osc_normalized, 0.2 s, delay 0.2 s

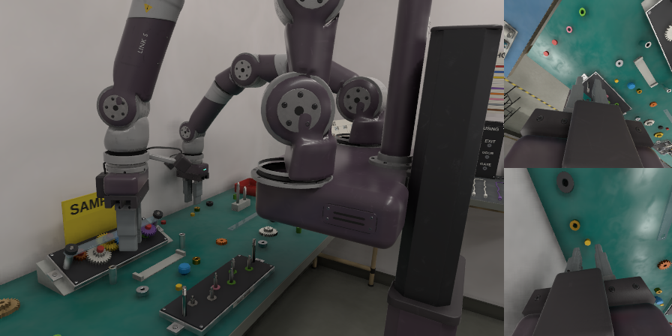R 567 -163 58, 0 0 -100, -100 0 0, 27. L 291 321 177, 0 0 -100, 59 -81 0, 20. Base. Camera -172 703 450, 50 -83 -24, -85 -52 4

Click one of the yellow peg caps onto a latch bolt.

[-0.001, 0.003, -0.118, 0.000, 0.000, 0.000, 0.42, 0.000, 0.000, 0.000, 0.000, 0.000, 0.000, 0.57, 0.000, 0.000, 0.000]
